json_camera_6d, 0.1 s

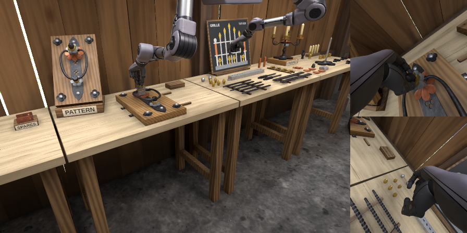R 405 -409 1510, 2 90 43, -84 -22 50, 14, tips 16 26 108, 23 66 110, 5 43 74, -11 40 66, -27 38 59. L -203 -196 1308, 0 90 44, 60 35 -72, 20, tips 15 -29 124, 22 -65 125, 5 -63 125, -11 -40 59, -27 -38 53. Base. Camera 1323, -3 -90 -43
{"right": {"position": [0.405, -0.409, 1.510], "rotation": [-0.546, 0.369, -0.753, -0.838, -0.217, 0.501], "gripper": 0.014, "thumb": [0.016, 0.026, 0.108], "index": [0.023, 0.066, 0.110], "middle": [0.005, 0.043, 0.074], "ring": [-0.011, 0.040, 0.066], "little": [-0.027, 0.038, 0.059]}, "left": {"position": [-0.203, -0.196, 1.308], "rotation": [0.802, -0.265, 0.536, 0.598, 0.352, -0.720], "gripper": 0.020, "thumb": [0.015, -0.029, 0.124], "index": [0.022, -0.065, 0.125], "middle": [0.005, -0.063, 0.125], "ring": [-0.011, -0.040, 0.059], "little": [-0.027, -0.038, 0.053]}, "base": [0.000, 0.000, 0.000]}

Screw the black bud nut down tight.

{"right": {"position": [0.405, -0.409, 1.510], "rotation": [-0.546, 0.371, -0.751, -0.838, -0.217, 0.502], "gripper": 0.014, "thumb": [0.016, 0.026, 0.108], "index": [0.023, 0.066, 0.110], "middle": [0.005, 0.043, 0.074], "ring": [-0.012, 0.040, 0.066], "little": [-0.027, 0.038, 0.059]}, "left": {"position": [-0.202, -0.196, 1.308], "rotation": [0.986, -0.094, 0.137, 0.165, 0.442, -0.882], "gripper": 0.005, "thumb": [0.017, -0.049, 0.117], "index": [0.021, -0.054, 0.122], "middle": [0.005, -0.054, 0.121], "ring": [-0.011, -0.041, 0.058], "little": [-0.027, -0.039, 0.053]}, "base": [0.000, 0.000, 0.000]}
